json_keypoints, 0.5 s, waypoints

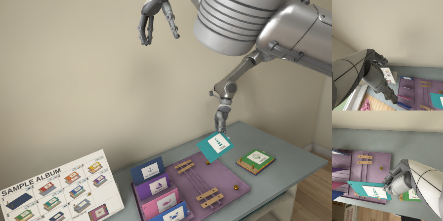R 566 -137 214, -15 81 -57, 40 -48 -78, 0, tips 17 44 133, 25 56 136, 6 58 135, -11 52 131. L 691 73 706, 0 0 -100, -100 0 0, 104, tips 9 10 133, 25 -112 135, 6 -113 135, -11 -113 131. Base. Camera 379 609 690, 51 -77 -38, -86 -48 -18
{"right": {"points": [584.6, -234.1, 282.4, 562.3, -132.6, 221.6, 570.3, -142.2, 205.9], "thumb": [17.5, 43.9, 133.5], "index": [24.9, 56.1, 135.7], "middle": [6.2, 58.1, 135.0], "ring": [-11.4, 51.8, 131.5]}, "left": {"points": [691.1, 72.8, 826.0, 629.0, 73.0, 706.1, 752.7, 73.0, 705.9], "thumb": [8.8, 9.9, 133.1], "index": [24.9, -112.4, 134.9], "middle": [6.5, -112.6, 135.3], "ring": [-11.3, -113.2, 131.3]}, "base": [0.0, 0.0, 0.000]}

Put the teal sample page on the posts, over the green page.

{"right": {"points": [460.4, -376.3, 155.8, 422.3, -262.9, 142.3, 420.7, -267.5, 122.9], "thumb": [16.5, 60.9, 127.5], "index": [22.2, 43.8, 130.6], "middle": [5.8, 53.7, 132.7], "ring": [-11.4, 52.0, 131.8]}, "left": {"points": [691.1, 73.2, 826.0, 629.1, 73.3, 706.1, 752.8, 73.3, 705.9]}}
